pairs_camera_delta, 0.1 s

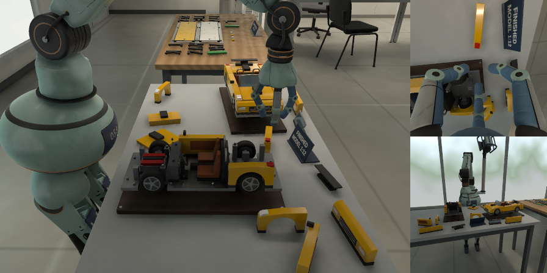R 177 -55 900, 0 86 51, 80 30 -51, 41, tips 0 -29 146, 25 15 147, -24 14 146. Base. Camera 550, 0 -87 -49

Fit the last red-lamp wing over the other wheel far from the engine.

position x=+10 y=-17 z=+50 rotation rx=-0.5 ry=-12.8 rz=-7.8 thumb thumb_x=+0 thumb_y=+0 thumb_z=+0 index index_x=+0 index_y=+0 index_z=+0 middle middle_x=+0 middle_y=+0 middle_z=+0 | base forward=+0 left=+0 turn_left=+0.0
